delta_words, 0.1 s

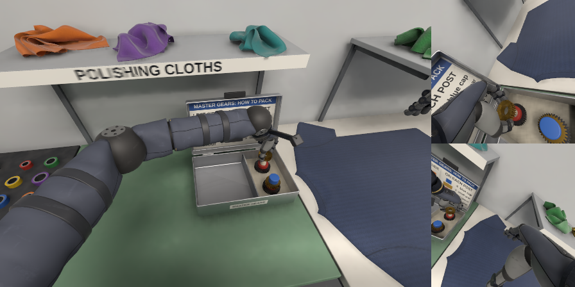R 435 230 295, 0 100 0, 0 0 100, 96, tips 15 -12 123, 21 106 124, 4 106 125, -13 107 122, -28 104 102. L 175 471 454, -1 100 0, -59 0 -81, 39, tips 15 -19 124, 24 -73 125, 6 -73 125, -10 -43 56, -22 -42 51. Head 0 43. Camera 568, 0 68 73, 100 0 0

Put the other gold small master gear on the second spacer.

R right 0 L down 3 near 1 close 15t501482496i499508499m500510497r500500500l500500500
